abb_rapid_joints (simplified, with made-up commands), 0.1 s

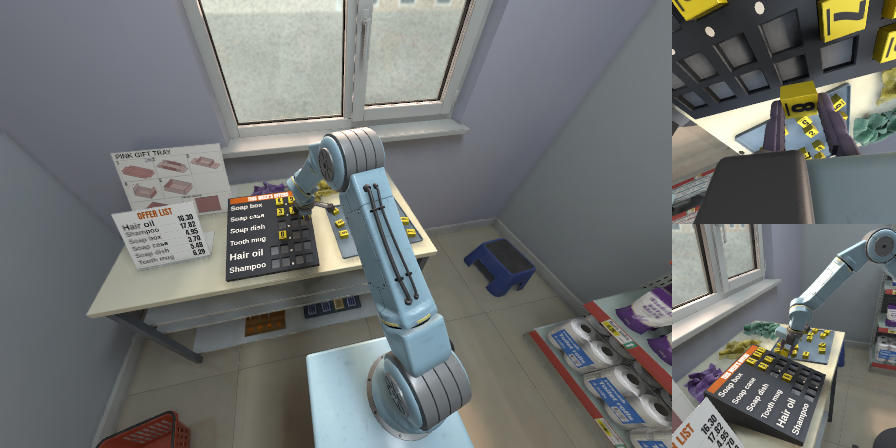R joints -12 45 6 93 -25 34 -63, 645 153 118, 25 0 -97, 96 -10 25, 32. Torso joints 523. Camera 18 168 731, 67 -14 -73, -21 -98 0
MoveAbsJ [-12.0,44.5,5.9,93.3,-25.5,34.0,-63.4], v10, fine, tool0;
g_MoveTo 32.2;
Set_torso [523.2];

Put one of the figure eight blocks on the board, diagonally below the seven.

MoveAbsJ [-12.8,45.7,6.4,93.3,-27.3,32.1,-65.4], v150, fine, tool0;
g_MoveTo 1.4;
